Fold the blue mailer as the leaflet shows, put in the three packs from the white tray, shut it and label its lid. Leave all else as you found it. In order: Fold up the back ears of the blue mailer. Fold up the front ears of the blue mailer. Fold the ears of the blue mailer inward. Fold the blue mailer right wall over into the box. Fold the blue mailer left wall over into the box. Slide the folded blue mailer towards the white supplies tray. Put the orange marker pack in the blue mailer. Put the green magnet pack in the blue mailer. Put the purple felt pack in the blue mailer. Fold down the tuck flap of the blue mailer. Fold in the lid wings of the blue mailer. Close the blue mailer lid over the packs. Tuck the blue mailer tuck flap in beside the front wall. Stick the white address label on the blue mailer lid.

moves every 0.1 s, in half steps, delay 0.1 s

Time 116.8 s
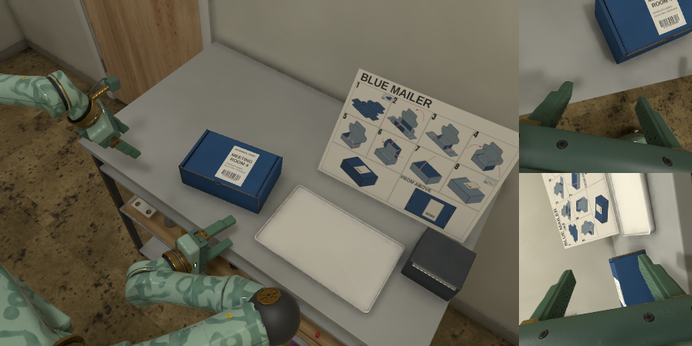C553 R487705363577514563489599491080e507670303 L427684413541588522547500412080e334648414

hold
hold
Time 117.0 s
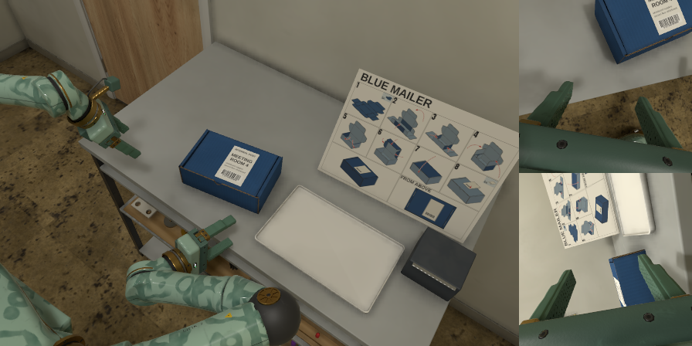C553 R487705363577514563489599491080e507670303 L427684413541588522547500412080e334648414

done
